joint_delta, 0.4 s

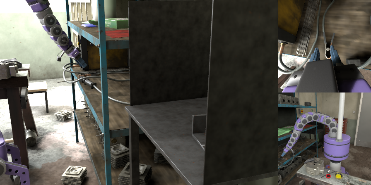R joints 5 24 -22 21 36 -5 -1, 685 178 84, 61 7 -79, 10 -99 -1, 38. Torso joints 38. Base. Camera 40 -1685 470, 47 83 -28, 87 -50 -1

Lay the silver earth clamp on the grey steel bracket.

R430520590484526498348492 B500500500
